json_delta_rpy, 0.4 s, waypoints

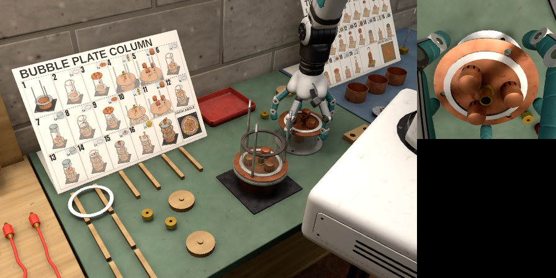R 418 -310 69, 0 0 -100, 96 -28 0, 135, tips 0 -76 147, 72 -24 146, 44 61 147, -45 61 147, -71 -24 146. Base. Camera 38 544 679, 51 -62 -60, -77 -64 0

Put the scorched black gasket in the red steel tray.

{"arm": {"position": {"x": -0.8, "y": 16.9, "z": 133.0}, "grip": 0.86, "thumb": {"thumb_x": 0.0, "thumb_y": -0.8, "thumb_z": -0.1}, "index": {"index_x": 0.1, "index_y": 0.3, "index_z": 0.0}, "middle": {"middle_x": 0.7, "middle_y": 0.7, "middle_z": -0.1}, "ring": {"ring_x": -0.5, "ring_y": 1.0, "ring_z": -0.1}, "little": {"little_x": -1.0, "little_y": -0.5, "little_z": -0.1}}}
